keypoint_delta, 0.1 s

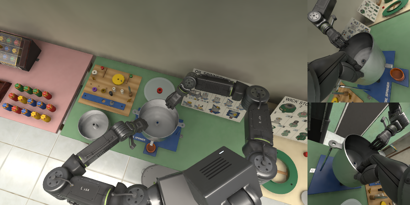R 144 995 360, 0 100 0, -76 0 -65, 0, tips 13 36 103, 18 45 105, 3 44 105, -11 48 101, -23 49 91. L -26 994 226, 0 100 1, -82 1 -57, 0, tips 13 -35 104, 18 -43 106, 4 -43 105, -10 -46 102, -22 -49 91. Base. Camera 2055, 3 93 36, 100 -3 0

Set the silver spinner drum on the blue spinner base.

R501501501503499502496499496t505536475i498476485m502486491r501495498l500497499 L501501500496499498503499503t507461471i497528483m501515491r500503499l500502499 B500500500
